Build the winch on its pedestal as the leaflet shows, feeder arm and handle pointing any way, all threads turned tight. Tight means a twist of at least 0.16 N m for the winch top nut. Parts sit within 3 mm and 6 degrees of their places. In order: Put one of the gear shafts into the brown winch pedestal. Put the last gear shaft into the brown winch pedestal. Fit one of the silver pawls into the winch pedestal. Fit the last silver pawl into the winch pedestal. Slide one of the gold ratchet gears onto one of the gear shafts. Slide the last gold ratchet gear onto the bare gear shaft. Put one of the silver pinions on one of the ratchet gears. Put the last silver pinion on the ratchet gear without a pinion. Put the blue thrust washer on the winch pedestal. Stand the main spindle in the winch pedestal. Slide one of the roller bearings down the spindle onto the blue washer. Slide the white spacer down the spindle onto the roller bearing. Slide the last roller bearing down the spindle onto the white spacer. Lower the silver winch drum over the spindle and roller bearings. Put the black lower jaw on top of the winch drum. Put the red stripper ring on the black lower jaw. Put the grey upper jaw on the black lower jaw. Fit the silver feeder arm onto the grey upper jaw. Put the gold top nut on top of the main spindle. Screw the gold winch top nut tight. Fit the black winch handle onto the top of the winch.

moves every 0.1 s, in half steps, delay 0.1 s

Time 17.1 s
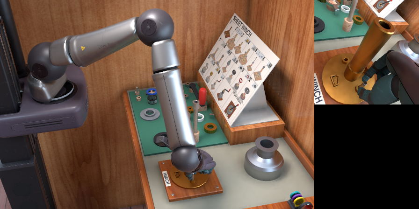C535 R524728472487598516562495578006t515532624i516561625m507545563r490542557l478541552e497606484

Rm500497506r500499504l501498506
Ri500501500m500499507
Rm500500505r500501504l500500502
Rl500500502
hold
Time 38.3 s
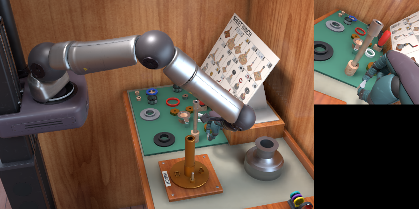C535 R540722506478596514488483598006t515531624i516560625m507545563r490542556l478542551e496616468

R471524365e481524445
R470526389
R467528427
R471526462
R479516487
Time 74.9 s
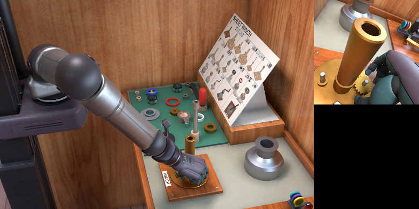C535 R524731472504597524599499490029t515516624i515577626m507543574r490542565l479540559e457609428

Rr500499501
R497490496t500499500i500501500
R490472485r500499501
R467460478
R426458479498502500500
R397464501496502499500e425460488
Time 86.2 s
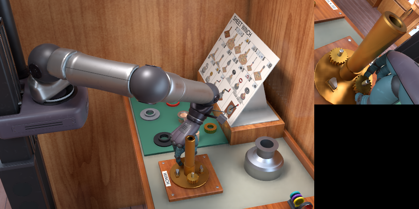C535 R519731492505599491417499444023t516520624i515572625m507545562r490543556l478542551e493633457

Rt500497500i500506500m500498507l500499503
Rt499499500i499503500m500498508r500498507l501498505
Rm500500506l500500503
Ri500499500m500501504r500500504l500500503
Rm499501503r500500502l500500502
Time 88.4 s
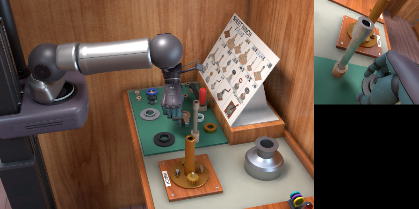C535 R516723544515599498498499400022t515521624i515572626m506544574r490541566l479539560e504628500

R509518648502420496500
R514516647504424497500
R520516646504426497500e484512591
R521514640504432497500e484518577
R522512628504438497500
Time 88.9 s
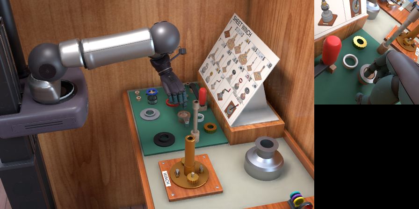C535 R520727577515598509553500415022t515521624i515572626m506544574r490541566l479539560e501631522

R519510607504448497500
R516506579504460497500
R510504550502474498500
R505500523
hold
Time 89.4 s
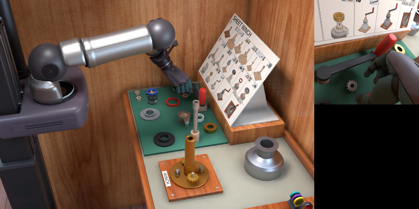C535 R523729596513598515577500436022t515521624i515572626m506544574r490541566l479539560e499632529

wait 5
R501498496
hold
hold
hold
R500512500
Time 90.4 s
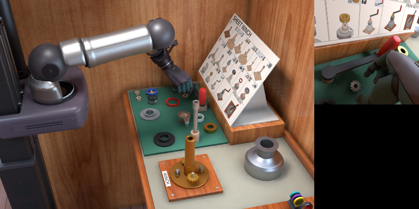C535 R523729597513598516578500438022t515521624i515572626m506544574r490541566l479539560e499632529

R501524504
R503532504
R505528505
R504526502
R502522502
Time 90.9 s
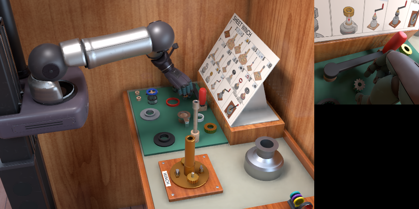C535 R524735598513598516578500438022t515521624i515572626m506544574r490541566l479539560e499636532

hold
hold
hold
Rt500504500i500495500
hold
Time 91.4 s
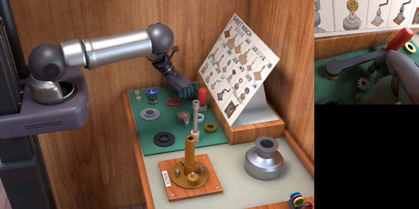C535 R524737598513598516578500438020t515522624i515571626m506544574r490541566l479539560e498638532

Rt500504500i500494500
Rt500504500i500494500
Rt500504500i500494500
Rt500504500i500494500
Rt500501500i500497499
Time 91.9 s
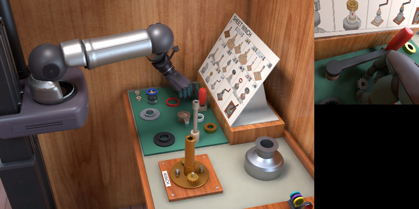C535 R524737598513598516578500438012t515527625i515563626m506544574r490541566l479539560e498638532

Rt500505499i501493498m500500499r500500499l500500499
Rt501510497i502490496m500500497r500500497l501500497
Rt501512497i502489497
Rt501512497m500500497r500500497l501501497
Rt501513497i501489497m500500497r500500497l501500497
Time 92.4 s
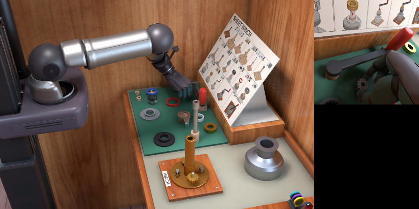C535 R524737598513598516578500438011t515527624i516562626m507544571r490540563l479539557e498638532

Rm500500497r500500497l500500498
Rm500500497r500500497l500500498
hold
Rt501512497m500500497r500501497l500501498
hold
R499488496m500500497l500501498
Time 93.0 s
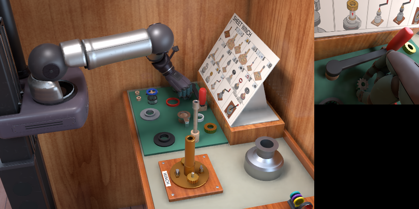C535 R524737598513598516578500438011t515527624i515562626m507544566r490541558l479540553e498638532

R499468490502504500500m500500497r499501498
R497454463502516500500
R495450425500532500500e514468453
R492456388500548500500e518472436
R489462364500562500500e520478422
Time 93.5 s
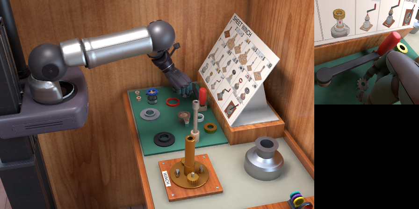C535 R524730591514598515570500429011t515527624i515562626m507544563r490542556l478541551e501632525

R486468353500572500500e519486416
R483476347500578500500
R481484344500582500500
R481486344498584500500
R481488344498586502500
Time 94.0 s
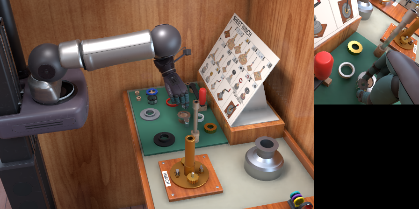C535 R521725559521598506523501403011t515527624i515562626m507544563r490542556l478541551e504629505

R481488344498586502500e498502387
R484488343500584502500
R484486343500580500500
R488484343500570500500
R494482344500554500500e461476376
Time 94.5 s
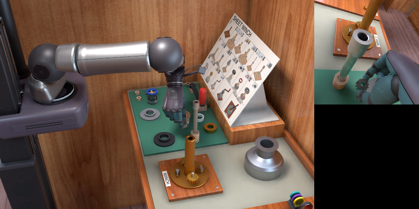C535 R518722525520598493463501407011t515527624i515562626m507544563r490542556l478541551e501627479

R499482351500536502500e456478386
R503486361500522502500
R504494388498512500500
R506510418498506500500
R504516452
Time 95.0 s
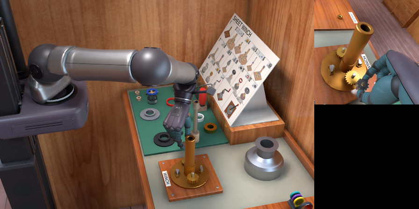C535 R518720496517598488443500418011t515527624i515562626m507544563r490542556l478541551e492622459

R503514478
R499506492
hold
hold
hold
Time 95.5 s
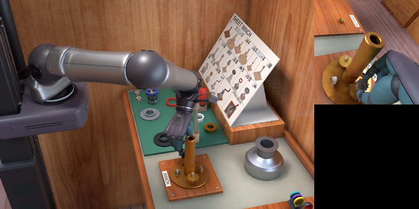C535 R519722491517598488442500418011t515527624i515562626m507544563r490542556l478541551e492623457

hold
hold
R498498504
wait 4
R498502498
R498506498
R498508498
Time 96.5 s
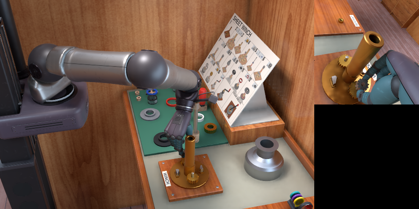C535 R519722492517598488442500418011t515527624i515562626m507544563r490542556l478541551e492623458

R498510500
R498514500
R498516500
R498518500
R498518500t500512497m500501500r500501499l500501500
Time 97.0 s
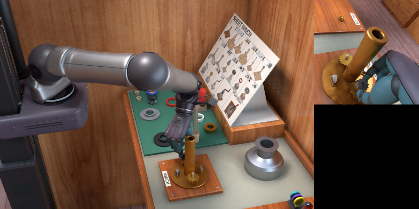C535 R519725491517598488442500418011t515527624i515562626m507544563r490542556l478541551e492625458

R498516500
R498512500
R498508500
hold
hold
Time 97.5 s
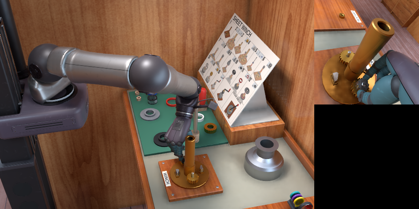C535 R519728491517598488442500418011t514528624i515562626m507545563r490543556l478542551e493627459

hold
Rt501509498i502491498
Rt500503499i500497499
Rt500499500i500501500
Rt500497500i499503500
Rt500495500i500505500
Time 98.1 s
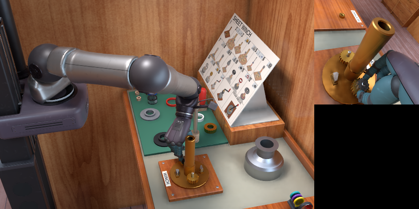C535 R519728491517598488442500418014t514526624i515564626m507545563r490543556l478542551e493627459

Rt501493500i500509500m500498503r500500503l501498502
Rt501498500i500506500m500499503r500499503l500499503
Rm499499509r500498507l501498506
Rt500502500m499499507r500499504l500500504
Rm500500506l500500502
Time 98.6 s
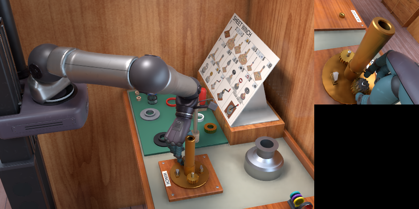C535 R519728491517598488442500418020t515522624i515571626m506543571r490541562l478540556e493627459

Rr500500502l500500502
Rm500501502
Rr500500502
Rr500500502l501500501
hold
R493490505500498500500
R486472516500496500500l500499501e498490500
R483464540500480502500
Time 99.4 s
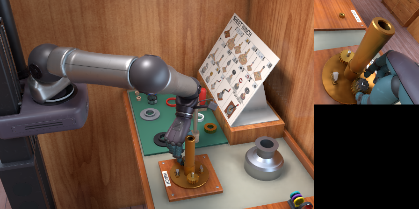C535 R518728492517598488443500418020t515523624i515571626m506544574r490541565l479540559e493626459

R485472571499456506500
R492486598499432508500
R496494614499420510500
R497498619497414510500e533498591
R499498621495412509500e529500590
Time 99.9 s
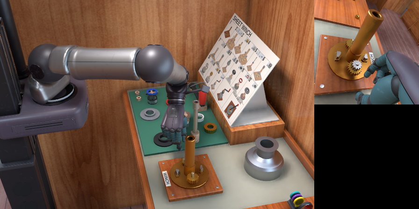C535 R516723510516599494480497402020t515523624i515571626m506544574r490541565l478539560e499623473

R499500621495412509500
R501500619495412507500
R503498617493412507500
R505498616491412505500
R510498614491412505500e505492571
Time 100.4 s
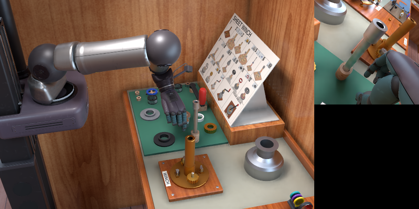C535 R517723536511599498545493411020t515523624i515571626m506544574r490541565l478539560e502622492

R512498610492414503500
R514498609490414501500
R517498607490412501500
R517498607490412499500
R517496607490412497500e493486539
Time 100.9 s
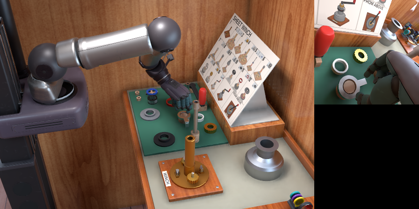C535 R520724560510599497590490457020t515523624i515571626m506544574r490541565l478539560e502619505

R517498607491412495500e494490531
R517498607493412495500e495492526
R517496607493412495500e495492522
R517496607493412493500e495492522
R517498607495412491500e498500516
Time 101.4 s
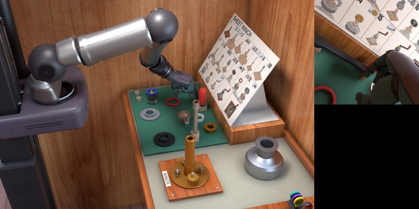C535 R524723582514599497598486516020t515523624i515571626m506544574r490541565l478539560e501617511

R517498605497412490500
R517502601497412490500
R517504601499412490500
R518508597499414490500e501524522
R518510593501418490500
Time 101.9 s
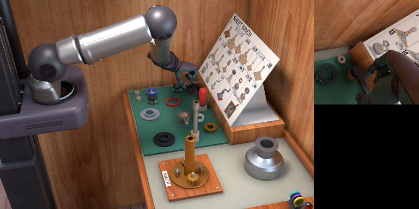C535 R528724606521598505566483573020t515523624i515571626m506544574r490541565l478539560e500617516

R516510577503428492500
R513508560503442494500
R510504535502462496500
R504500517502480498500
R501498504
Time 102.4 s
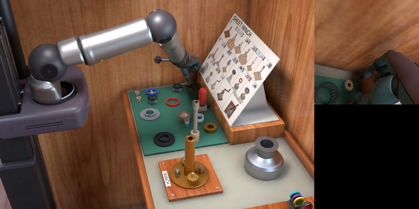C535 R531726623521596516520480596020t515523624i515571626m506544574r490541566l478539560e500624523

hold
R500498498
hold
hold
hold
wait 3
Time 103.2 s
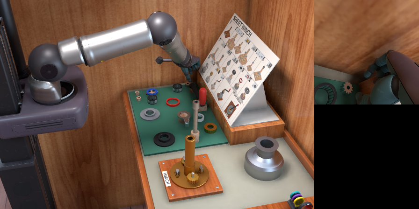C535 R531726623521596517519479596020t515523624i515571626m506544574r490541566l478539560e500624522

R494514497498508502500
R490530499498514502500
R488540500496518503500
R488540502496518503500
R490534503498514502500
R490530499
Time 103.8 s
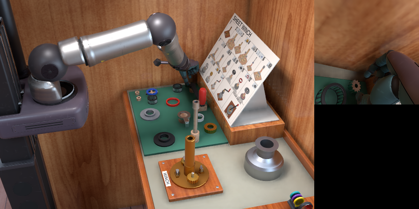C535 R529733624520597512529482594020t515523624i515571626m506544574r490541566l478539560e499627527

R494520499500504500500
hold
R498504498
Rt500504500i500493499
hold
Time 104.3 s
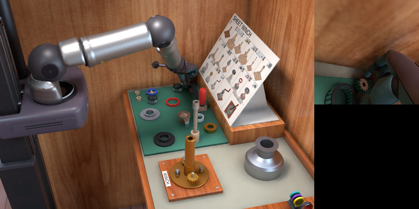C535 R529736624520597511531483593020t515523624i515571626m506544574r490541566l478539560e499629528

Ri500494500
Rt501505500i500496500
Ri500496500
Rt501506500i500501500
Rt501507500
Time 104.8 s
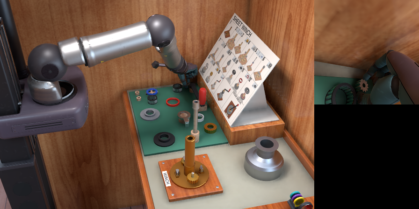C535 R528736623520597511531483593015t514524625i515564626m506544574r490541566l478539560e499629528

hold
Rt501508499
Rt501509499
Rt501510499
Rt501505499i500497499
Rt501508498i501492498m500500499r500500499l501501499
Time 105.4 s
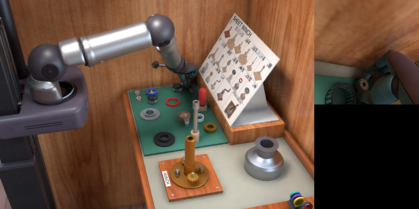C535 R528736624520597511531483593012t514528625i515565625m506544574r490541565l479539560e499629529

Rt501512496i501488497m500500497r500500497l501500497
Rt502514496l501500497
Rm500500497r500500497l501500497
Rm500500497r500500497l501500497
Ri502490497m500500497
Rm500500497r500500497l500500498
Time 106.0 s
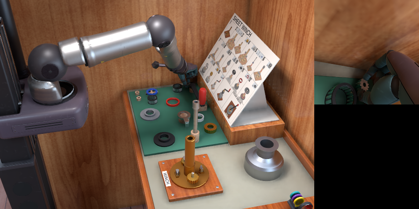C535 R529736624520597511531483593010t514529624i515564625m506544569r490540561l479539555e499629528

hold
Rm500500497r500501497l500501498
R499490496
R497472490500502500500m500500497l500501498
R488460466500508500500t502511497i501491497m500500497r499501499l500501499e507468465
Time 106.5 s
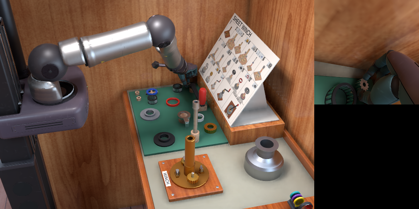C535 R529735623520597511532483593006t515532624i516561625m506544565r490541557l479540552e499628528

R475462428500516500500t500506499i500496499m500501498e515468429
R463472393502526500500i500494499m500501500r500501499l500501500e521480402
R456480369502532500500t500506498i501493498e518486391
R447492362500538500500t501508498i502490497r500501499e513496395
R439500361500542500500t501510498i502489497m500500499l500501499
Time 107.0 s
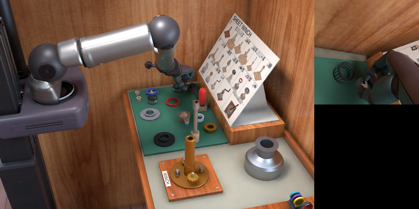C535 R521729602522597508549482586006t515533624i516562625m507545563r490542556l478541551e503623508

R437508363498544500500
R435510363500540500500t501510497e502518420
R437512361500532500500t501509497e499516415
R437510357500522500500e492516406
R443508364498516500500e488510406
